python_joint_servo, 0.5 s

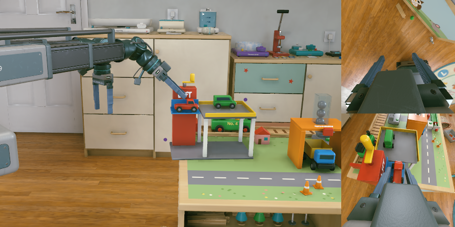R joints -17 141 141 -41 -67 66, 833 -85 727, 54 -47 -70, -65 -76 0, 42. L joints 0 99 104 0 -90 0, 654 168 655, 0 0 -100, 0 -100 0, 80. Torso joints 405. Camera -105 -1014 1012, 66 70 -26, 73 -69 1
right.servo_j([-0.293, 0.141, 0.141, -0.718, -1.173, 1.151])
right.gripper.move(0.042)
left.servo_j([-0.004, 0.099, 0.104, 0.000, -1.572, 0.004])
left.gripper.move(0.080)
torso.move(0.405)

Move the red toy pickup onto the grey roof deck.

right.servo_j([-0.295, 0.140, 0.140, -0.729, -1.170, 1.157])
torso.move(0.396)
